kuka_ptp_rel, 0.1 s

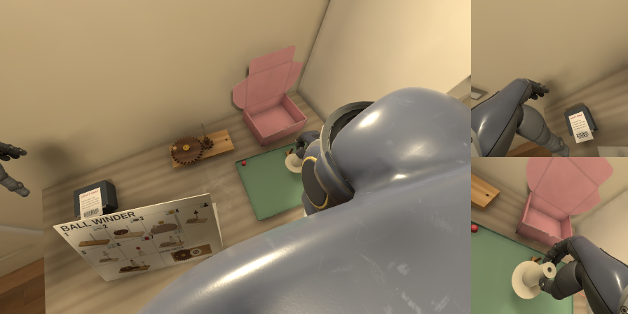R joints 23 -18 42 118 34 -74 -37, 242 -437 175, -1 0 -100, 91 -41 0, 24, tips 15 27 124, 24 66 125, 6 66 125, -10 42 56, -22 42 51. L joints 53 54 -48 106 41 -99 18, 508 289 390, 0 0 -100, -100 0 0, 96, tips 15 12 123, 21 -106 124, 4 -106 125, -13 -107 122, -28 -104 102. Torso joints 733. Base. Head -33 62. Camera 86 -35 795, 39 -26 -88, -55 -84 0

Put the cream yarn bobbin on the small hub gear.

R: PTP_REL {A1 -1.96, A2 1.50, A3 -2.36, A4 1.63, A5 -2.34, A6 -1.87, A7 2.44}
R: GRIP(9.4)
